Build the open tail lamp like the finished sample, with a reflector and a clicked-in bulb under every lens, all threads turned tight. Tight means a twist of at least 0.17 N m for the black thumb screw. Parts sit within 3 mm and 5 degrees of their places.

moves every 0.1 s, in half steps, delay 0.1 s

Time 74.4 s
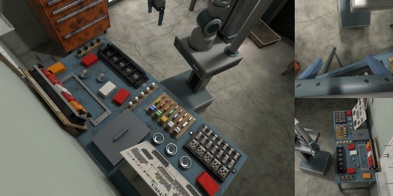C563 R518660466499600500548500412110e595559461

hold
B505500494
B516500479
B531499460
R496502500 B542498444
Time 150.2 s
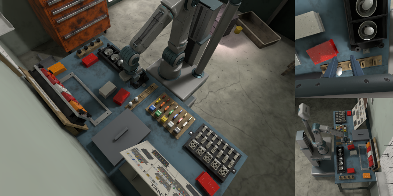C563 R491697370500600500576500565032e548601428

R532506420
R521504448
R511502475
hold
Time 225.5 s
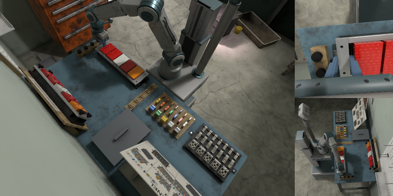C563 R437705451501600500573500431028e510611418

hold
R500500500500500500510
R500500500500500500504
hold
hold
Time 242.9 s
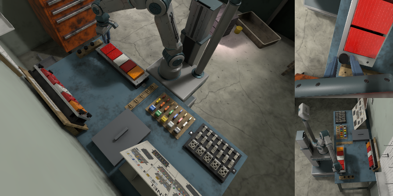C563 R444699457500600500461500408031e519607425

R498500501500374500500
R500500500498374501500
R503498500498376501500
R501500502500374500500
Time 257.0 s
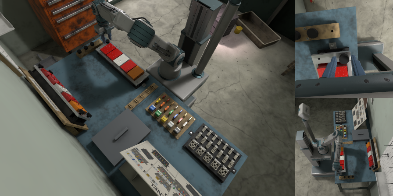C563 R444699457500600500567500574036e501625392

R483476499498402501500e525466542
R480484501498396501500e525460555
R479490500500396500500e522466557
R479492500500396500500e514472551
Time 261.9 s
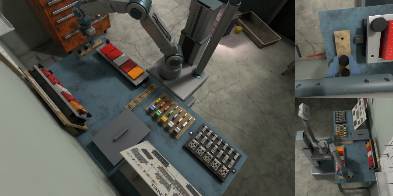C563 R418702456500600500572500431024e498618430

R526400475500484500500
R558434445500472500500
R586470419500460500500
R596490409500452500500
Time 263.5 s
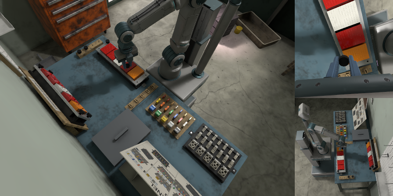C563 R485685393500600501582500557024e558601434

R565534437499468498500
R537550463499480498500
R512548487499492498500
R502526496
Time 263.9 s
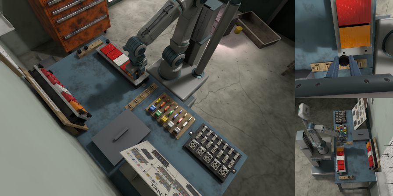C563 R496693382500600500569500572024e560602435

hold
hold
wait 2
R500502503
R500504503
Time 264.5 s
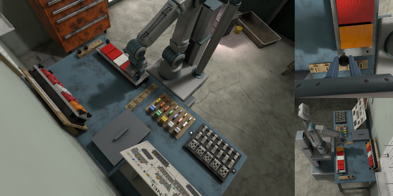C563 R496695382500600500569500572024e558601434

R498508501
R498510501
R500512500
R500512500
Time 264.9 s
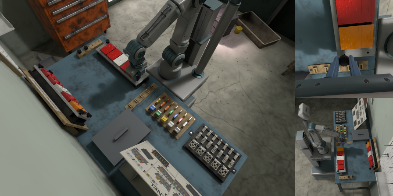C563 R496696382500600500570500572024e558601434

R500512500
R500512500
R500512500
R500512500
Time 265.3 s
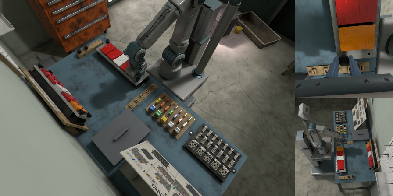C563 R496699382500600500570500572024e557601433

R500510500
R500506500
hold
R498500501
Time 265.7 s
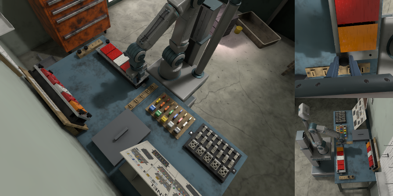C563 R496701382500600500570500572024e556601433

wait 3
R498500501500500500510
R498500501500500500507
hold
hold
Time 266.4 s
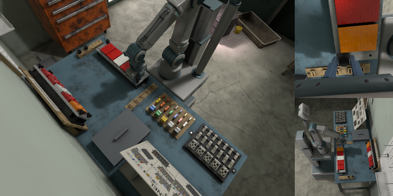C563 R496701382500600500570500572031e556601432

R500496500
R500486500
R500484500500474500500
R500490500500426500500
R500498500500390500500
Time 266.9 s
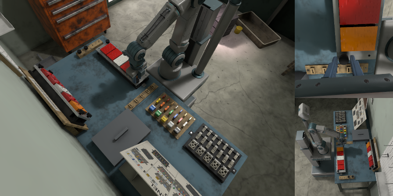C563 R496699382500600500560500580031e557601433

R500500500500378500500
R500500500499378498500
R500500500499378498500
R500500500500402500500
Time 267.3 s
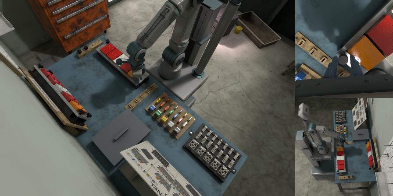C563 R496699382500600500480500598031e556601435

R500500500500448500500
hold
hold
hold
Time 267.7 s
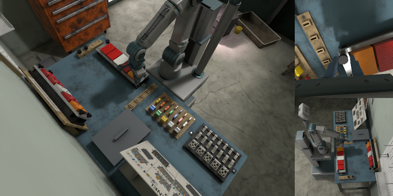C563 R496699382500600500448500586031e555601435

R500500500500550500481
R500500500501598502500
R500500503501624502500
R500500503501626502500
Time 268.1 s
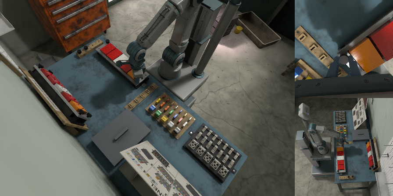C563 R496699382500600500489500599023e556601435

R500500503501626502500
R498500501500626500500
R498500501500626500500
R498500501501626502500
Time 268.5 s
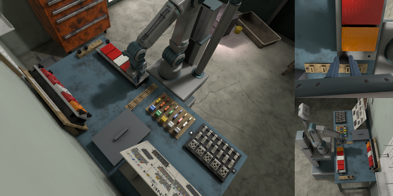C563 R496699382500600500562500579023e557601434

R498500501501626502500
R498500501501626502500
R498500501500626500500
R497500500501628502500
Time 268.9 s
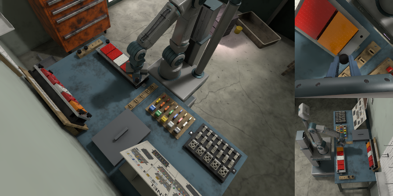C563 R497699382500600500600500491023e557601433

R497500500501628502500
R497500500501626502500e509500489
R496500501500626503500
R496500501501626502500
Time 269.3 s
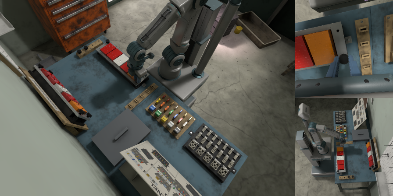C563 R497699382501600500555499417023e558601431

R496500501501626502500
R496500501501626502500
R497500503503626503500
R497500503503626503500
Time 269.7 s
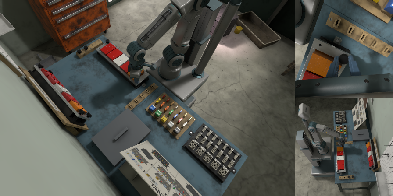C563 R497699382501600499481500402023e560602430

R497500503501626502500
R497500503501626502500
R497498503501626502500
R497498503501626502500
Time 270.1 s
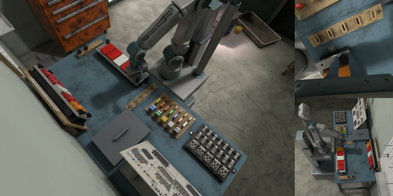C563 R497699382500600500407500463023e561602428

R498498504501626502500
R498498504501620502500e513502484
R498498504501588502500
R498498504501554502500
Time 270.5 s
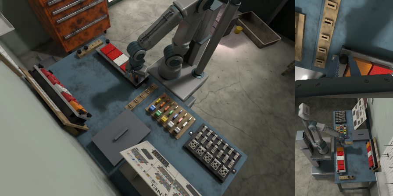C563 R496699382500600499407501537023e562602426

R498498504503534500500
R498498504503528500500
R498498504501528502500
R498498504501528502500
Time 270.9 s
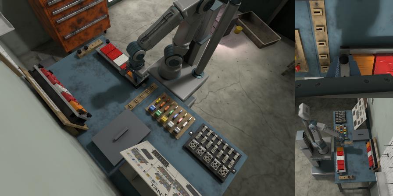C563 R496699382501600500423501564023e563602425

R498498504501528502500
R500498503501528502500e513504484
R500498503501528502500e529508460
R500498503501532502500e542514435
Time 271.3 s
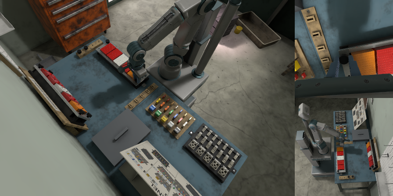C563 R496699382500600499438501578023e564602424

R500498503503536500500e548522420
R500498503503538500500e547528413
R500498503503536500500e546534409
R500498503501536502500e542538404
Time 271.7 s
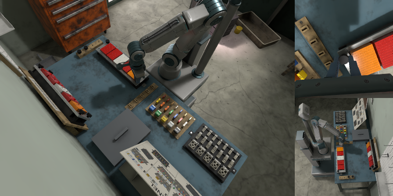C563 R496699382500600499459501591023e573606410

R500498503501536502500e539546401
R500498503501530502500e528542419
hold
hold
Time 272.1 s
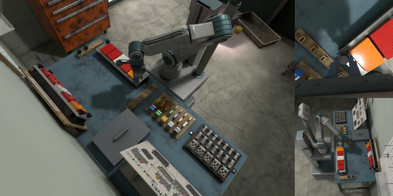C563 R496699382500600499484501599023e580614392

R500498503502500499500
hold
hold
R500498503500450500510e507512484
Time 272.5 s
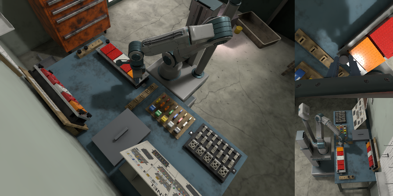C563 R496699382500600499484501599023e580614390

R500500503500400500508e499498508
R501500502500376500500e484470558
R500500500500378500500
R498500501500378500500
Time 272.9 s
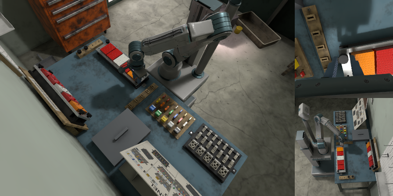C563 R496699382500600500427500569031e579613394

R499500498500376500500
R500500500500374500500
R500500500499376498500
R500500500499376498500
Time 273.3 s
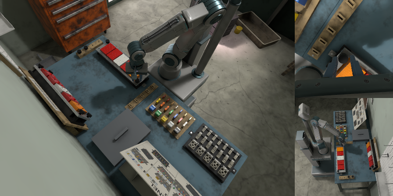C563 R496699382500600500401500488031e572606411

R498500501500374500500
R500500500500374500500
R502500499500374500500e485494523
R500500500499376498500
